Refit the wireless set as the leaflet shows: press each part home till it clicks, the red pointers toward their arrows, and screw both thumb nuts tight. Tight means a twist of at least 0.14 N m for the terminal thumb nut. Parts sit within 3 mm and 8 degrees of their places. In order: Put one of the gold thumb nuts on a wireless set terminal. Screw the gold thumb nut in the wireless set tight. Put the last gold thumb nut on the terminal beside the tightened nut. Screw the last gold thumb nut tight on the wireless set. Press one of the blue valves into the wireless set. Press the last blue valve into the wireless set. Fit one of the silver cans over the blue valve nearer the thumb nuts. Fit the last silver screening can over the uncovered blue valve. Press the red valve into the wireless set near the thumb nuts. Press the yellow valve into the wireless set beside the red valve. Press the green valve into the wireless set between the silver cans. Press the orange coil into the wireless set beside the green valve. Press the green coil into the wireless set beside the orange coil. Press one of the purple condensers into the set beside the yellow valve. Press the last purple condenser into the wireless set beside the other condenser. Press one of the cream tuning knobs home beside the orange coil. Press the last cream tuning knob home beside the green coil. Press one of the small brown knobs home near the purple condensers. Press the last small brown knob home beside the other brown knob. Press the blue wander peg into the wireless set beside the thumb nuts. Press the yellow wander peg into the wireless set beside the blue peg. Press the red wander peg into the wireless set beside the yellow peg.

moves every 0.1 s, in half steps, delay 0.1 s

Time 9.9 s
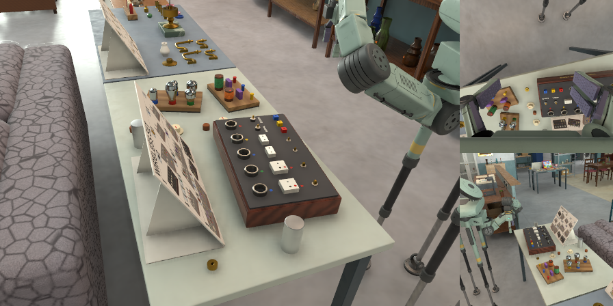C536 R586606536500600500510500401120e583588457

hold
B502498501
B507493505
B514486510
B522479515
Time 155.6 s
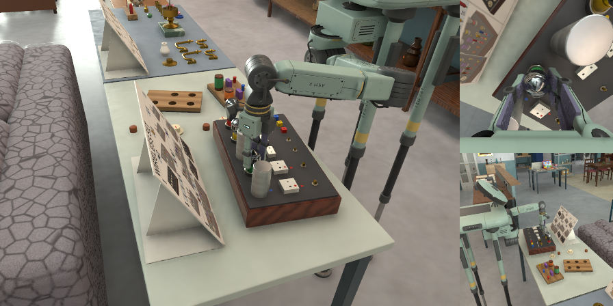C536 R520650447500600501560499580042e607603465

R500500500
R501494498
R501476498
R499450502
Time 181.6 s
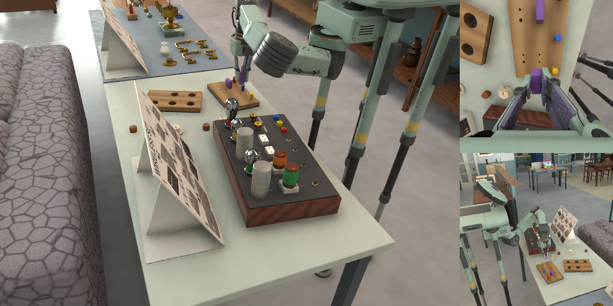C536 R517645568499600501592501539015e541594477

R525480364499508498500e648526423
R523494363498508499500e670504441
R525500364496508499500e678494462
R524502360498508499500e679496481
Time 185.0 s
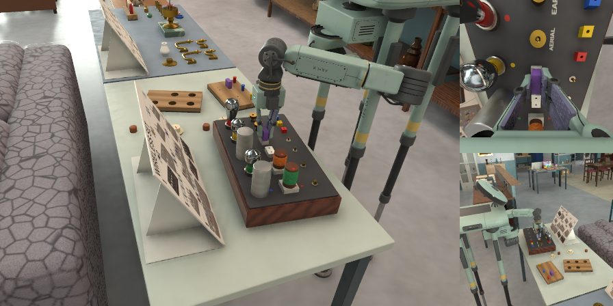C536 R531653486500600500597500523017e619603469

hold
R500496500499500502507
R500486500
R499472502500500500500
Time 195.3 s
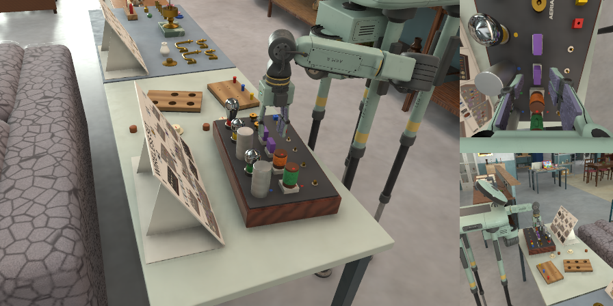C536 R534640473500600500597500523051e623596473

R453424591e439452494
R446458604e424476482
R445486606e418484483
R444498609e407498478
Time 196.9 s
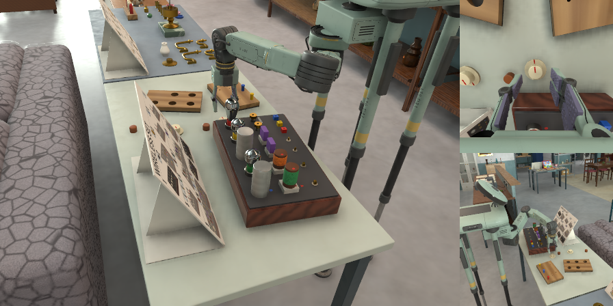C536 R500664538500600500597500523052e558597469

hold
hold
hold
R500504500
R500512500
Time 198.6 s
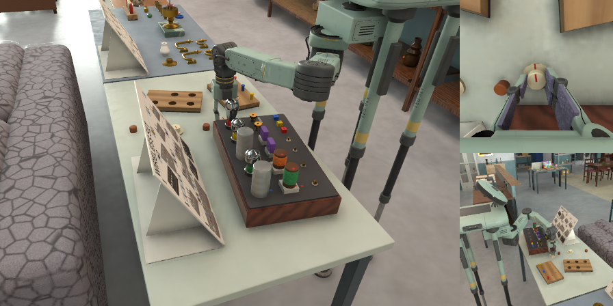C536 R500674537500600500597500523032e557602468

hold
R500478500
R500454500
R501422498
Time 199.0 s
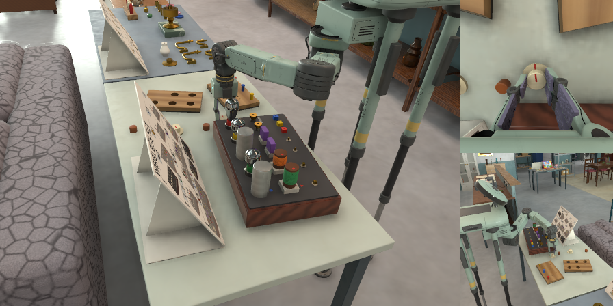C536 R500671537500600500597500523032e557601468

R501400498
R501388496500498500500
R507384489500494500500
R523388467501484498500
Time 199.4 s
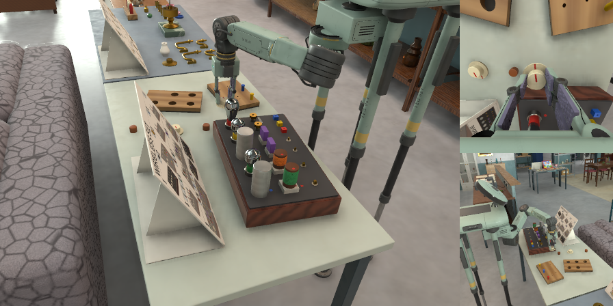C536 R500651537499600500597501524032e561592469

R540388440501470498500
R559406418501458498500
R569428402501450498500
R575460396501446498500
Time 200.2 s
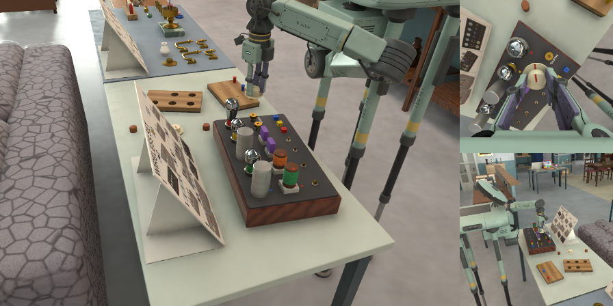C536 R525626502500600501565500576032e603588469

R575528396499446498500
R573546395499446498500
R575560394498446499500e596516544
R575570394498446499500e590502552
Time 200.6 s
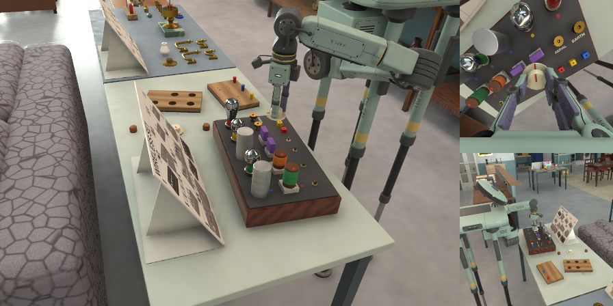C536 R540633480500600501531499595032e625595474

R572570399498448499500e571512543
R563566411498452499500e552524530
R553558425498460499500
R535542453498476499500
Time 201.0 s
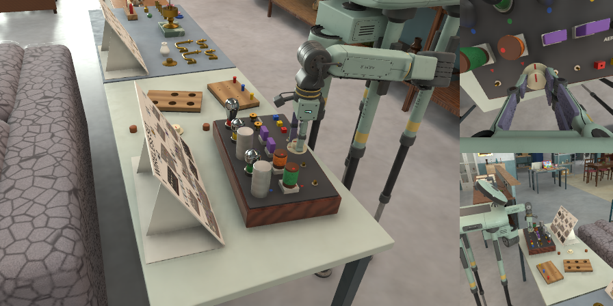C536 R556648459500600501493499600032e642599483

R516526479498488499500
R506512493
hold
hold
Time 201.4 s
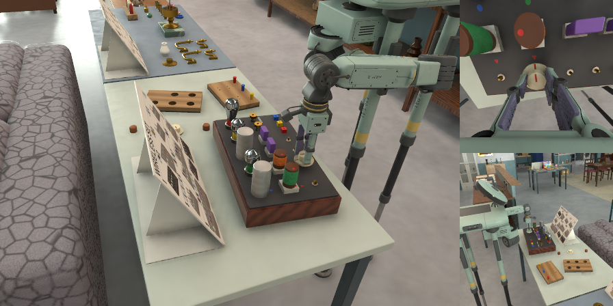C536 R558652456500600500488500599032e643600484

hold
R500502500
R502506499500502500500
R502508499
R500508500
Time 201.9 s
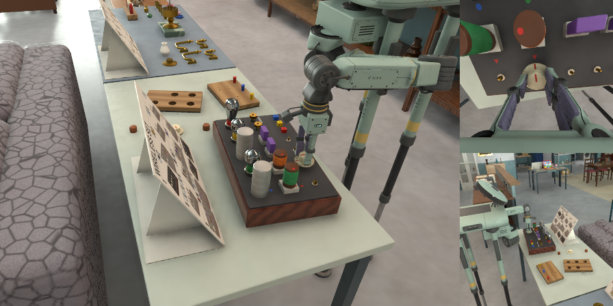C536 R558653456500600500489500599032e643601484

R500508500
R500510500
R500510500
R500510500
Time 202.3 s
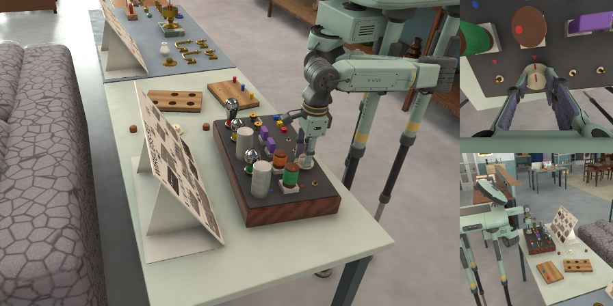C536 R558655456500600500489500599032e644602484

R500510500
R500510500
R500508500
R500510500
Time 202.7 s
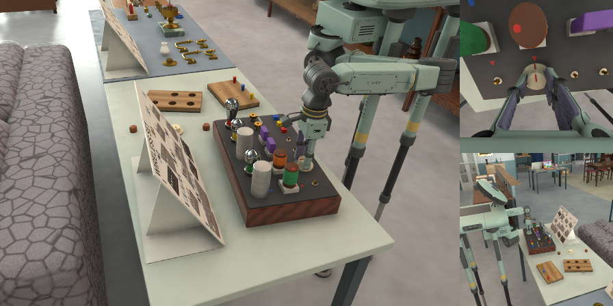C536 R558656456500600500489500599032e644603484

hold
R501504498
R501500498
hold
hold
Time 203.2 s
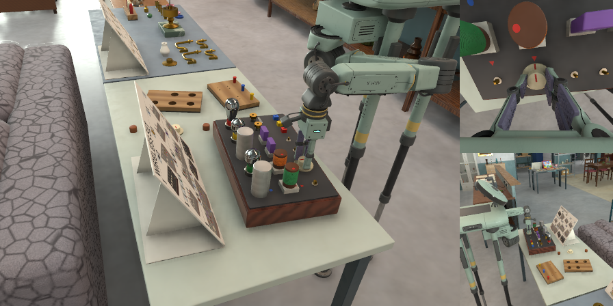C536 R558656456500600500489500599032e644603484

R500500500500500500514
R500500500500500500510
hold
hold
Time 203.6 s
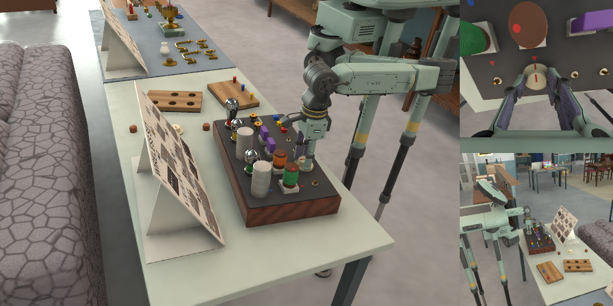C536 R558656456500600500489500599042e644603484

R500496500
R500488500
R500472500
R496452501
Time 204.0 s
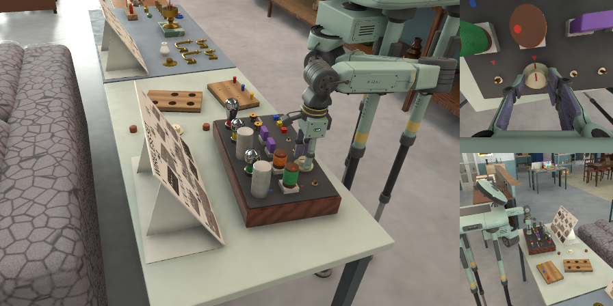C536 R558655456500600500489500599043e644602484

R485436509500500500510
R462426525
R439422542
R417426555
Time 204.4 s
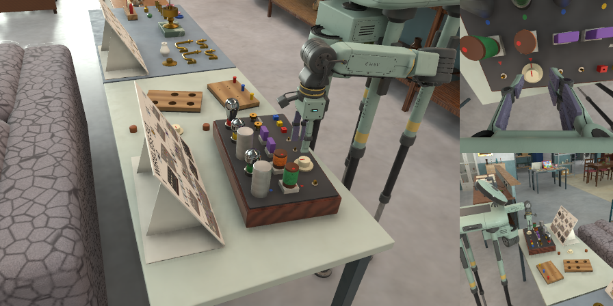C536 R551639461500600500489500599052e637593482

R405430562502500501500e417464462
R400444567e408478457
R400462567e403488458
R399482569e395498458
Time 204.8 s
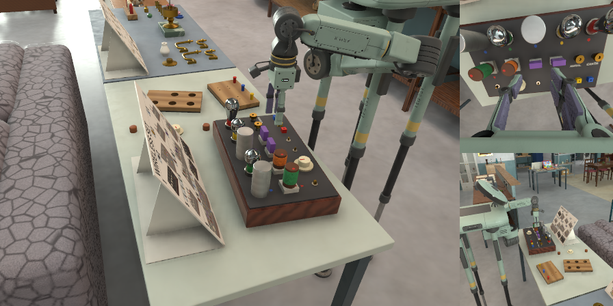C536 R530627475500600500489500599052e618586474

R402494567e397496467
R402500565e392502472
R399502569e384506478
R400506567e387500489
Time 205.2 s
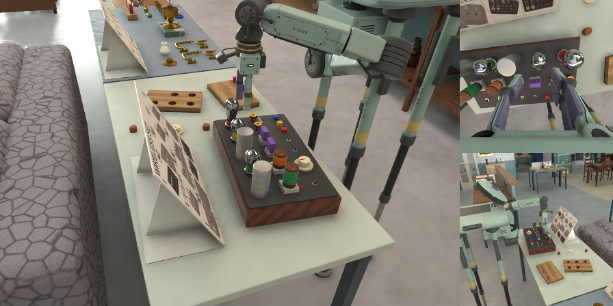C536 R510626488501600500489500599052e595586468

R397514568e388492502
R400534567
R400556565
R400576565
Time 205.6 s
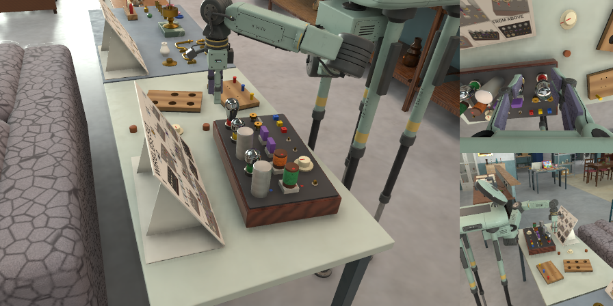C536 R491631501501600500489500599052e577585469

R400588567
R400592567
R405592564
R415588556
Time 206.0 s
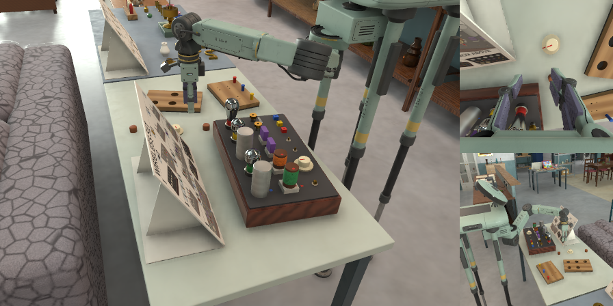C536 R468651517501600500489500599052e547592475

R435578543
R461556523
R483536508
R496516501
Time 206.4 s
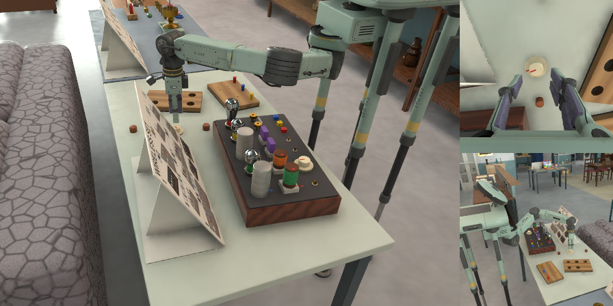C536 R459663523501600500489500599052e537597479

hold
hold
R501506498
R499514498
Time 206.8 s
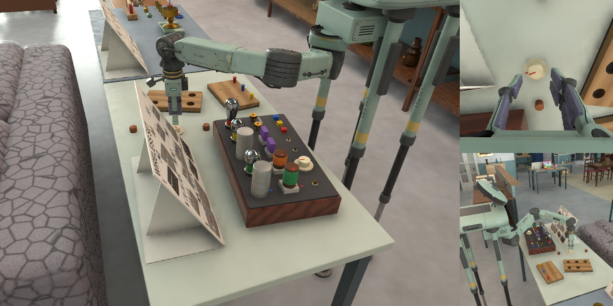C536 R458664523500600500489500599052e537598479

R499532498
R499546498
R499546498
R501536498500500500469
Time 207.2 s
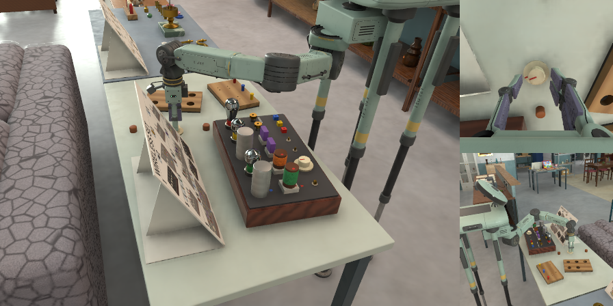C536 R458672522500600500489500599052e536602478

R500518500
R501506498
hold
hold
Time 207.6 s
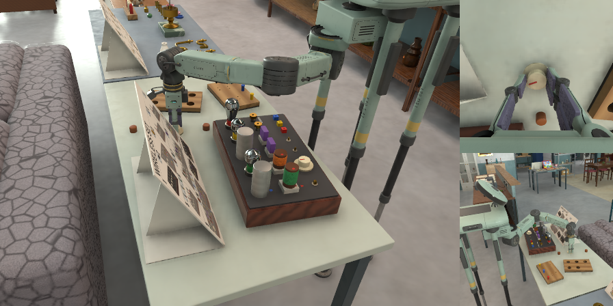C536 R458675522500600500489500599034e536603478

hold
hold
hold
hold
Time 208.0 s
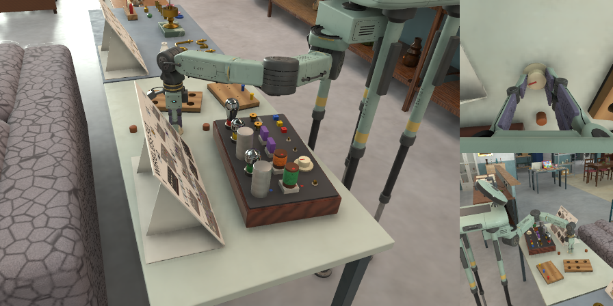C536 R458675522500600500489500599032e536603478

hold
R500490500
R500476500
R500456500
R501438498
R513426491500506500500
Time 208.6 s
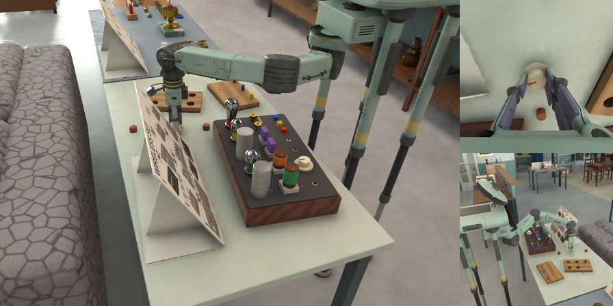C536 R458670522500600500489500599032e537601478

R529420477498514499500
R555420456500528500500
R574422437501538498500
R590422424501544498500e599484460
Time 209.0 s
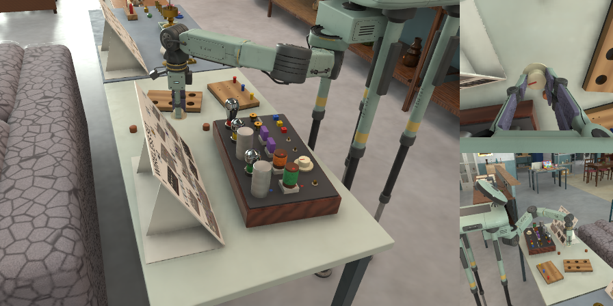C536 R466652516499600500503500600032e550592474

R595422423501546498500
R597422422499548498500
R595422422499550498500
R595430422501550498500
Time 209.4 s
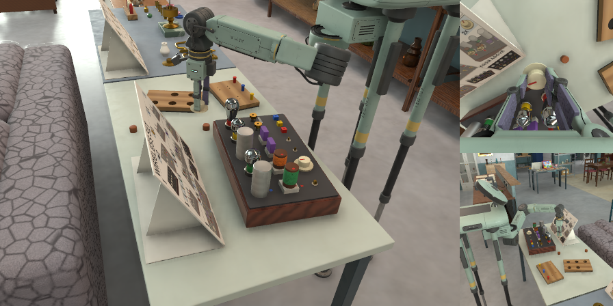C536 R483637502499600500531500595032e567590468

R596442420501548498500
R596464420499548498500e600504495
R597480420499548498500e603502502
R597494420499548498500e607496511
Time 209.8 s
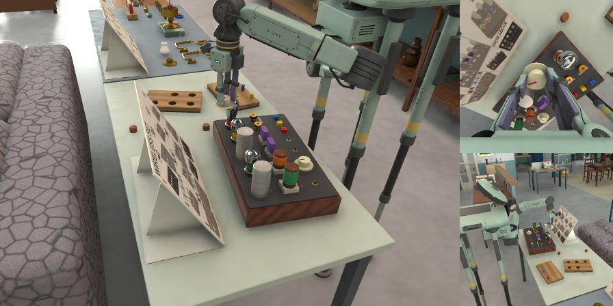C536 R506625484499600500565501576032e593591466

R596498420501548498500e603500517
R596502420501548498500e599496524
R593500421501548498500e593492531
R597500420499548498500e587498531
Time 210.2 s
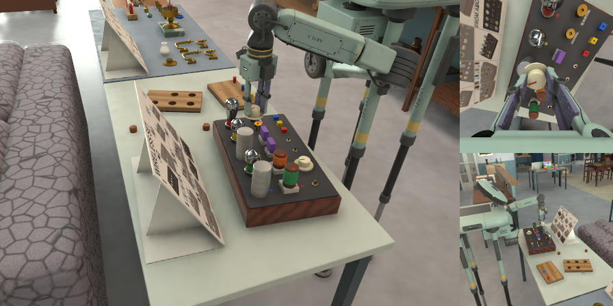C536 R523624469499600500585500553032e609591469

R595502422498548499500e578502533
R593512423498548499500e570508531
R593528421501548498500e568506534
R592556425501546498500e563522529
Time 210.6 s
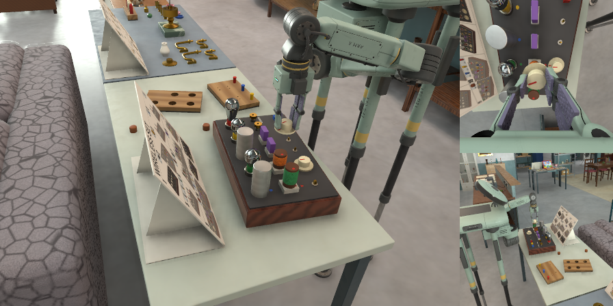C536 R545626451500600500599500516032e629592477

R585582429498544499500e558522530
R564596446498534499500e546532520
R542594466498522499500e531540508
R519574484e518538501
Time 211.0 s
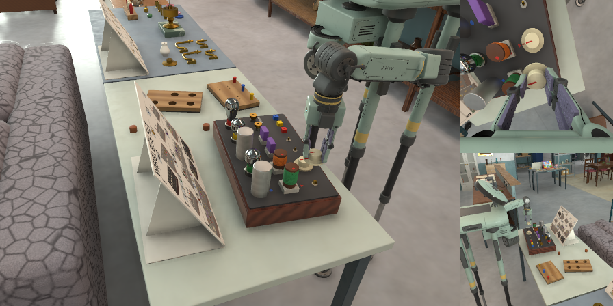C536 R560640439500600501600500490032e638596481

R505550495e510522501
R500524500e502512499
Re499506498
R498500499500502500500
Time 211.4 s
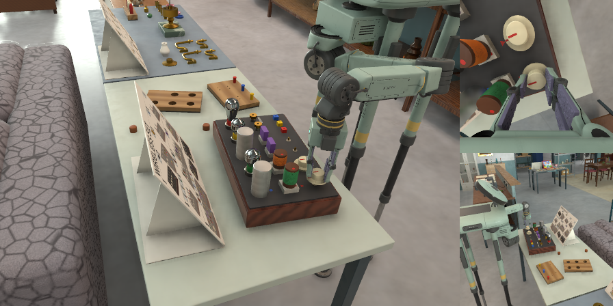C536 R563652437500600500599500486032e641602481

hold
R500500500500500500500
R500500500
R498502501
R496506501500502500500
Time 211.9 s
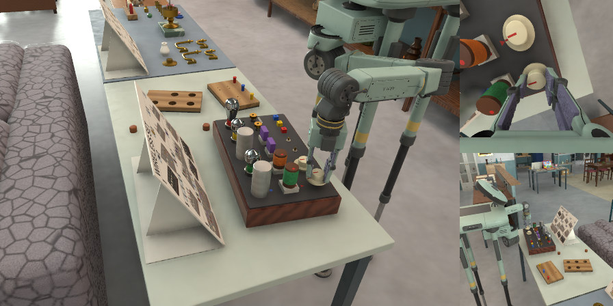C536 R563652437500600500599500486032e640603481

R498508501
R500510500
R500510500
R500510500
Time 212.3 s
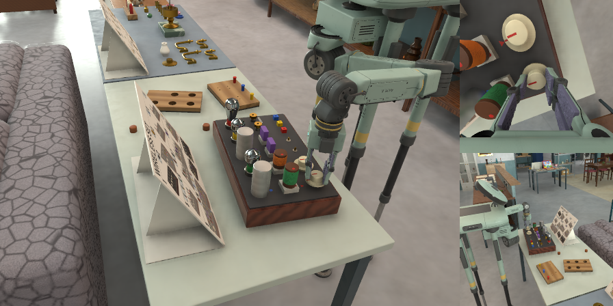C536 R562654437500600500599500485032e640604481

R500510500
R500510500
R500508500
R500508500
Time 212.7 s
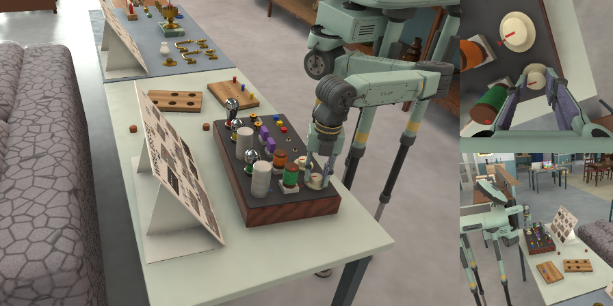C536 R562656437500600500599500485032e641605481

R500510500
R500510500
R500506500
R500502500
R500500500
hold
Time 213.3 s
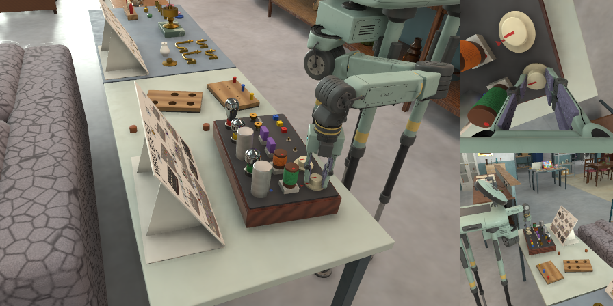C536 R562657437500600500599500485032e641605481

hold
R500500500500500500515
R500500500500500500510
hold
hold
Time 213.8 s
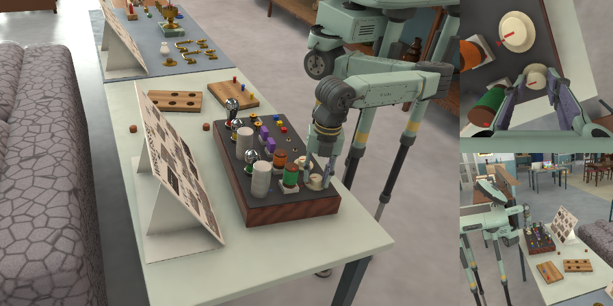C536 R562657437500600500599500485046e641605481

R500494500
R500480500
R498460499
R495434503
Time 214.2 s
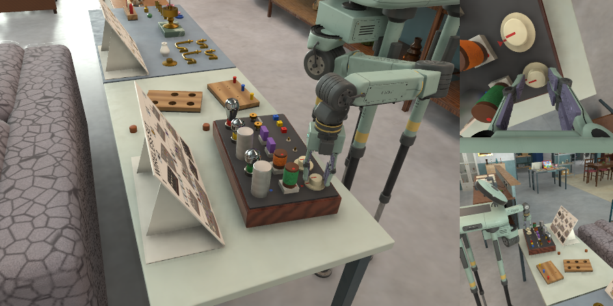C536 R562654437500600500599500485043e640604481

R485412509501498502500
R463400523
R437406537500496500500
R412420551501494498505
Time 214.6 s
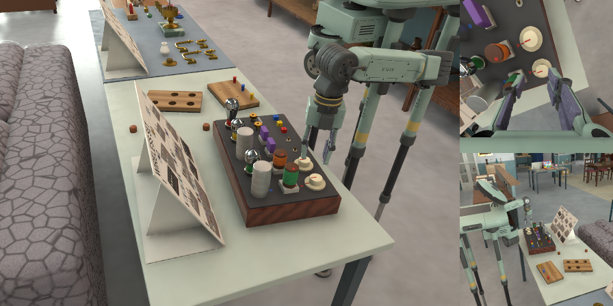C536 R555633441499600500599501486043e634593480

R401444561501492498500
R395470563500492500500e427474472
R397490562500492500496e424498466
R395498563501494502500
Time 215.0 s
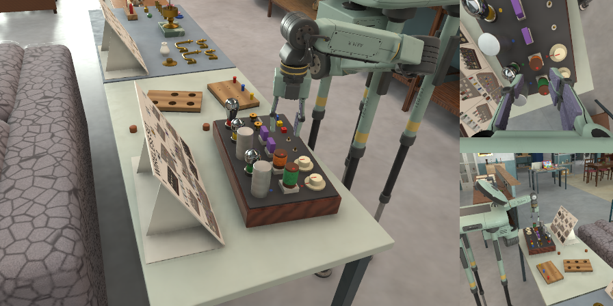C536 R537625452500600500600500491048e623586476

R396500564501494502500e416496472
R399500562502492501500e409508470
R394502563500492500500e401506476
R395502563500492500500
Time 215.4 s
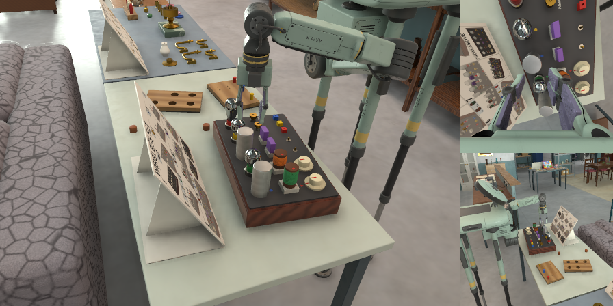C536 R515625465500600500600500497044e605587470

R396500564499492502500
R396498564499492502500
R397500560499494502500
R394500563501494502500
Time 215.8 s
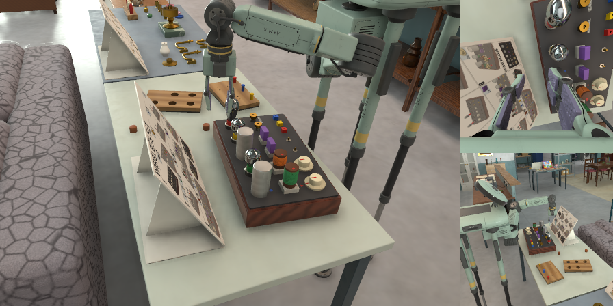C536 R493625478501600500600499502044e583584469

R394500563501494502500
R397500562499492502500
R399502560499492502500
R394506563499492502500
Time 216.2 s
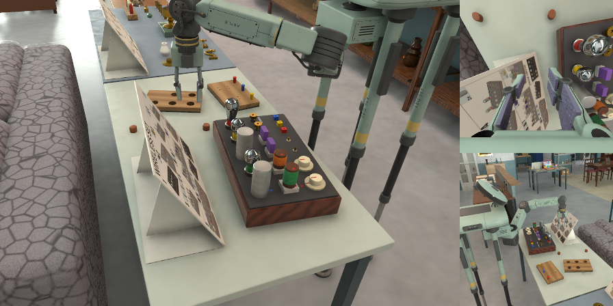C536 R469625493501600501600499508044e555582476

R395520563499494502500
R395542561499494502500
R396564559499492502500
R395582561499492502500
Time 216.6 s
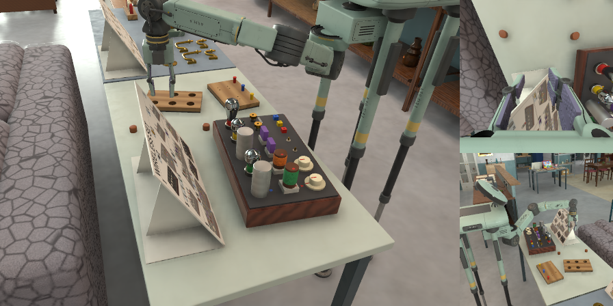C536 R450631505501600501599499513044e539585483

R395592561499494502500
R397594560499494504500
R408594552499494504500
R435588537
